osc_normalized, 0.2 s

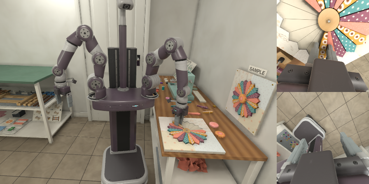R 93 -393 128, 0 0 -100, -56 -83 0, 94. L 260 341 38, 0 0 -100, 44 -90 0, 24. Base. Camera 1006 -48 576, -91 14 -38, 14 99 3

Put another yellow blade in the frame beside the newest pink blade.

[0.000, 0.000, 0.000, 0.000, 0.000, 0.000, -1.00, -0.003, 0.005, 0.003, 0.000, 0.000, 0.000, 0.61, 0.000, 0.000, 0.000]
